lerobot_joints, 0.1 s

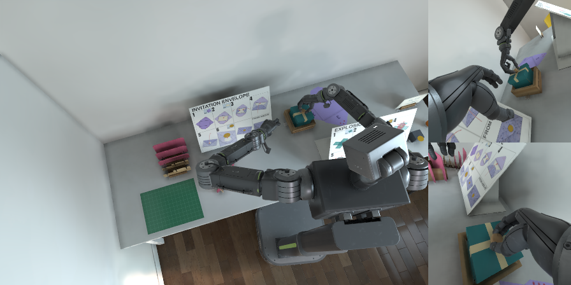R joints 47 14 -51 46 86 -60 -41, 560 -41 117, -32 22 -92, 56 83 0, 15, tips 12 24 104, 20 50 105, 6 53 104, -8 36 47, -19 35 43. L joints 41 66 -81 116 3 -10 56, 439 151 192, 28 -30 -91, -62 67 -41, 56, tips 13 -5 104, 20 -74 105, 5 -74 105, -8 -33 55, -18 -33 50. Torso joints 875. Base. Camera -131 428 1556, 36 2 -93, -9 -99 -5
{"right_j1.pos": 46.9, "right_j2.pos": 13.6, "right_j3.pos": -51.4, "right_j4.pos": 46.4, "right_j5.pos": 85.7, "right_j6.pos": -60.2, "right_j7.pos": -40.7, "right_grip.pos": 19, "right_thumb_x.pos": 12.2, "right_thumb_y.pos": 23.8, "right_thumb_z.pos": 104.4, "right_index_x.pos": 20.2, "right_index_y.pos": 50.0, "right_index_z.pos": 105.0, "right_middle_x.pos": 6.3, "right_middle_y.pos": 52.8, "right_middle_z.pos": 104.4, "right_ring_x.pos": -8.1, "right_ring_y.pos": 36.2, "right_ring_z.pos": 46.8, "right_little_x.pos": -18.5, "right_little_y.pos": 35.0, "right_little_z.pos": 42.7, "left_j1.pos": 40.8, "left_j2.pos": 66.4, "left_j3.pos": -81.5, "left_j4.pos": 116.5, "left_j5.pos": 2.6, "left_j6.pos": -9.7, "left_j7.pos": 55.5, "left_grip.pos": 70, "left_thumb_x.pos": 12.6, "left_thumb_y.pos": -4.8, "left_thumb_z.pos": 104.1, "left_index_x.pos": 20.1, "left_index_y.pos": -73.8, "left_index_z.pos": 105.4, "left_middle_x.pos": 5.2, "left_middle_y.pos": -73.7, "left_middle_z.pos": 105.3, "left_ring_x.pos": -8.0, "left_ring_y.pos": -33.2, "left_ring_z.pos": 55.1, "left_little_x.pos": -17.8, "left_little_y.pos": -32.7, "left_little_z.pos": 49.9, "t1.pos": 875.1, "forward.pos": 0.0, "left.pos": 0.0, "turn_left.pos": 0.0}

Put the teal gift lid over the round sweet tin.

{"right_j1.pos": 46.7, "right_j2.pos": 12.7, "right_j3.pos": -51.1, "right_j4.pos": 44.6, "right_j5.pos": 86.2, "right_j6.pos": -60.2, "right_j7.pos": -41.9, "right_grip.pos": 0, "right_thumb_x.pos": 14.2, "right_thumb_y.pos": 43.8, "right_thumb_z.pos": 97.4, "right_index_x.pos": 18.2, "right_index_y.pos": 41.0, "right_index_z.pos": 101.0, "right_middle_x.pos": 4.3, "right_middle_y.pos": 42.8, "right_middle_z.pos": 99.4, "right_ring_x.pos": -8.2, "right_ring_y.pos": 36.4, "right_ring_z.pos": 46.7, "right_little_x.pos": -18.3, "right_little_y.pos": 35.0, "right_little_z.pos": 42.6, "left_j1.pos": 40.8, "left_j2.pos": 66.5, "left_j3.pos": -81.5, "left_j4.pos": 116.5, "left_j5.pos": 2.6, "left_j6.pos": -9.6, "left_j7.pos": 55.6, "left_grip.pos": 70, "left_thumb_x.pos": 12.5, "left_thumb_y.pos": -5.1, "left_thumb_z.pos": 104.1, "left_index_x.pos": 20.1, "left_index_y.pos": -73.7, "left_index_z.pos": 105.4, "left_middle_x.pos": 5.2, "left_middle_y.pos": -73.1, "left_middle_z.pos": 105.3, "left_ring_x.pos": -8.1, "left_ring_y.pos": -33.3, "left_ring_z.pos": 55.2, "left_little_x.pos": -17.7, "left_little_y.pos": -32.9, "left_little_z.pos": 50.5, "t1.pos": 875.1, "forward.pos": -0.1, "left.pos": 0.0, "turn_left.pos": 0.0}
